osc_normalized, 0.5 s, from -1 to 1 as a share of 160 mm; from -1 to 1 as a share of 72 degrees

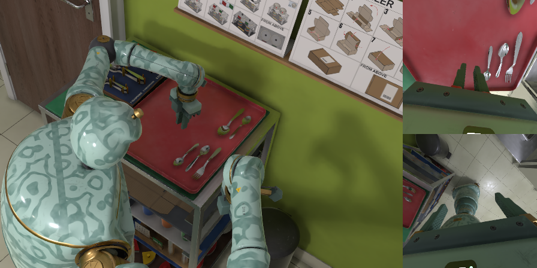R 386 -141 1152, 0 0 -100, 0 -100 0, 110. L 388 377 961, -10 -4 -99, 40 -92 0, 18. Base. Camera 74 -727 2225, 22 62 -75, 96 -26 7

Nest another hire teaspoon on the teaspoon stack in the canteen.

[0.000, 0.000, 0.000, 0.000, 0.000, 0.000, -1.00, 0.119, -0.344, -0.288, 0.005, 0.015, 0.167, 0.67, 0.000, 0.000, 0.000]
